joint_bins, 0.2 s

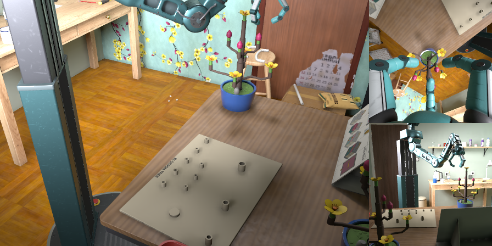R joints -10 56 91 -17 -110 -165, 613 68 411, 0 0 -100, -96 27 0, 53, tips 0 -35 140, 30 17 139, -30 17 140. Torso joints 725. Base. Camera 248 -1156 824, 7 83 -55, 100 -8 0

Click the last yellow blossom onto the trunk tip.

139 121 126 130 136 131 92 128 128 128 128 128 128 128 128 128 128 128 128 128
